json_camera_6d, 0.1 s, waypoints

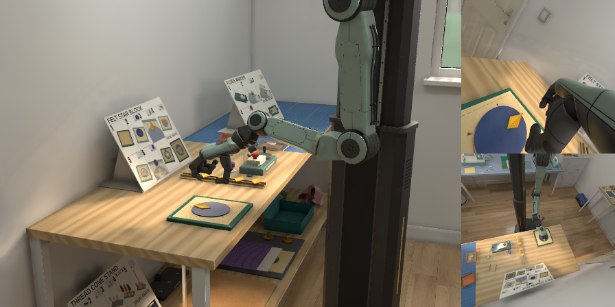R -74 94 1944, -22 92 32, -98 -22 -3, 25, tips 22 26 128, 22 87 131, 8 53 89, -14 48 79. Base. Camera 746, 0 -96 -29
{"arm": {"position": [-0.074, 0.094, 1.944], "rotation": [-0.045, 0.322, -0.946, -0.975, -0.220, -0.029], "gripper": 0.025, "thumb": [0.022, 0.026, 0.128], "index": [0.022, 0.087, 0.131], "middle": [0.008, 0.053, 0.089], "ring": [-0.014, 0.048, 0.079]}, "base": [0.000, 0.000, 0.000]}

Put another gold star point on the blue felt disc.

{"arm": {"position": [-0.056, 0.061, 1.959], "rotation": [-0.369, 0.274, -0.888, -0.886, -0.394, 0.246], "gripper": 0.025, "thumb": [0.022, 0.026, 0.128], "index": [0.023, 0.087, 0.130], "middle": [0.008, 0.053, 0.089], "ring": [-0.014, 0.049, 0.078]}, "base": [0.001, 0.000, 0.000]}
